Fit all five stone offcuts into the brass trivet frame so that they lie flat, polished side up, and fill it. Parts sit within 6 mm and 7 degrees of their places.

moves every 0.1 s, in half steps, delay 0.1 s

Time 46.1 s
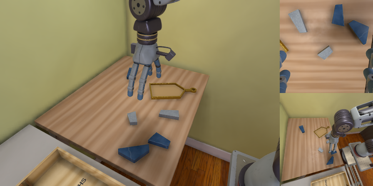C537 R508581376500600500452500412126t518426647i518574647m482574647r482426647e571476321

hold
R499502497500506500500t500504500i500496500m500496500r500504500
R497504492500516500500t500507500i500493500m500493500r500507500
R496508485500532500500t500510500i500491500m500491500r500509500
R494512477500548500500t500510500i500490500m500490500r500510500
R492516471500560500500t500508500i500490500m500490500r500510500
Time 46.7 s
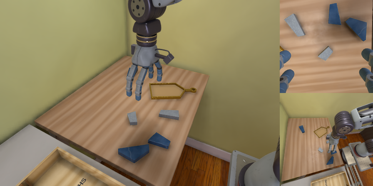C537 R507582373500600500435500424110t518437647i518563647m482563647r482437647e571476320

R491516469500566500500t500506500i500490500m500490500r500510500
R492516467500568500500t500505500i500489500m500489500r500511500
R492518467500568500500t500506500i500489500m500489500r500511500
R492518467500570500500t500507500i500489500m500489500r500511500
R491518469500570500500t500508500i500489500m500489500r500511500
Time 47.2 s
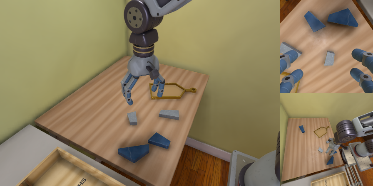C537 R505587365500600500403500474083t518448647i518547647m482547647r482453647e570475318

R492520467499570502500t500508500i500496500m500496500r500504500
R491522469499570502500t500508500i500496500m500496500r500504500
R492522467500570500500t500508500i500496500m500496500r500504500
R490524466500568500500t500499499i500495499m500495499r500505499
R492524467500568500500t500511499i500478496m500478496r500522496
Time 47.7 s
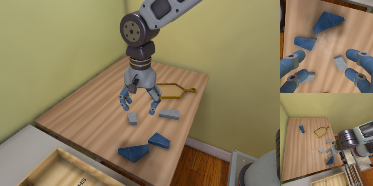C537 R503592356500600500406500535064t518459647i518538647m482538647r482462647e569476316

R491526469500570500500t500503500i500499500m500499500r500501500
R491528469500570500500t500507500i500496500m500496500r500504500
R492532467499570502500t500498500i500510501m500510501r500490501
R492536467499570502500
R492540467500570500500t500498500
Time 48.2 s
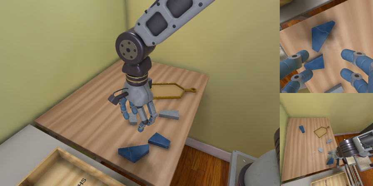C537 R500600348500600500444500583056t518463646i518535646m482535646r482465646e565476316

R491548469500566500500
R493554470500562500500
R495550475500552500500
R496538482499536502500
R497522492499520502500
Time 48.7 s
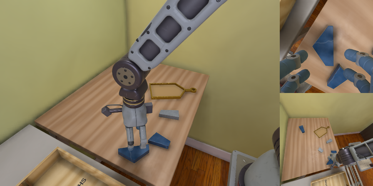C537 R499611342501600500488500599059t518462646i518538646m482538646r482462646e558479317

R499510497
R500502500500502500500
R500500500
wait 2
R500508500
R500516500
R498530499
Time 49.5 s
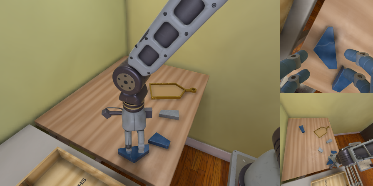C537 R498614341500600500493500600059t518462646i518538646m482538646r482462646e554480318

R498542499
R498550499
R500550500
R498544499
R497536501
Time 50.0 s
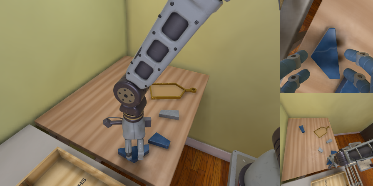C537 R498625341500600500493500600059t518462647i518538646m482538646r482462646e545485321

R498526499
R500516500
R500508500
hold
hold
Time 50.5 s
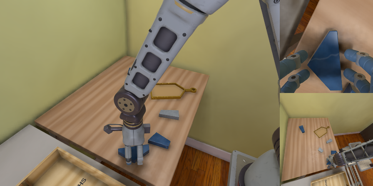C537 R498630341500600500493500600059t518462646i518538646m482538646r482462646e542487322

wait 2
Rt500503500i500497500m500497500r500503500
Rt500507500i500493500m500493500r500507500
Rt500510500i500490500m500490500r500510500
Rt500511500i500489500m500489500r500511500
Rt500502499i500496499m500495499r500504499
Rt500512496i500483495m500480494r500517495
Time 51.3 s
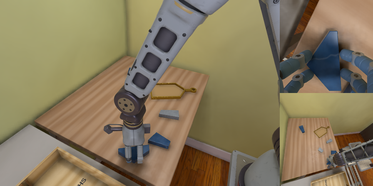C537 R498630341500600500493500600042t519471647i518529647m482531647r482471647e542487322

Rt500523491i500468487m500465486r500532487
Rt500528489i500464483m500460482r500538483
R500492500i500465484
R500480500m500462483
R500462500t499526490
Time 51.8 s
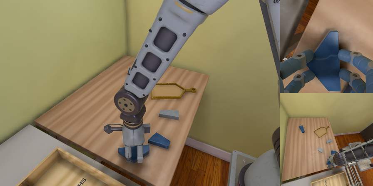C537 R498630341500600500493500600037t519473646i518526645m482528646r482473646e542487322

R500444500
R500438500
R500448500
R499468502t499520492i500467485m500466485r500532486
Rt499519492i500468485m500467485
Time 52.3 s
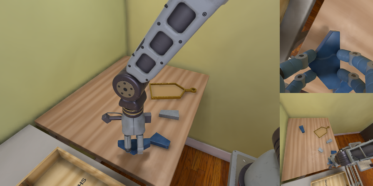C537 R498617341500600500493500600032t520477645i518525646m482526646r482475645e552481319

Ri500469486m500468486r500531487
Rt499518493i500470486r500530487
Rm500469486
Ri500470487r500530488
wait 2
B500500496
B500500485
R500498500 B500500468
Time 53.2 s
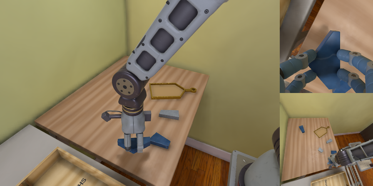C537 R498616342500600500494500600032t520477645i518525646m482526646r482475645e554481320

B500500452
B500500439
B500500431
B500500427
B500500429
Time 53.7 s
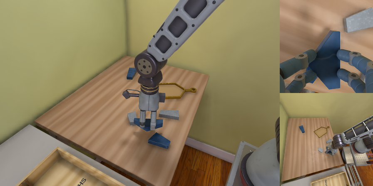C537 R516616372500600500514500599032t520477645i518525646m482526646r482475645e567481341

B500500435
B500500446
B500500460
B500500477
hold
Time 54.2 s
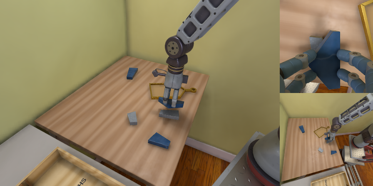C537 R539616398500600500533500594032t520477645i518525646m482526646r482475645e582481356

hold
hold
hold
hold
R502498505500490500500
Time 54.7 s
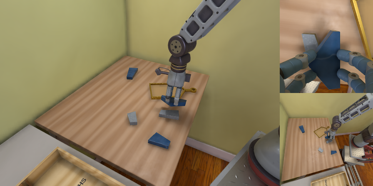C537 R540616399500600500533500594032t520477645i518525646m482526646r482475645e582481356

R504498513500476500500
R508500524500458500500
R510500530500444500500
R512498535500434500500
R512498538500430500500
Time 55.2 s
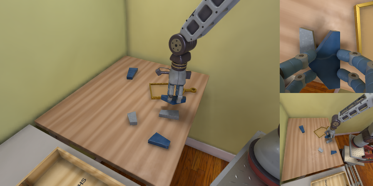C537 R542617404500600500501500600032t520477645i518525646m482526646r482475645e582482359

R512498539500428500500
R512500539500428500500
R513500540500428500500
R514500538501428498500
R512498538503428499500
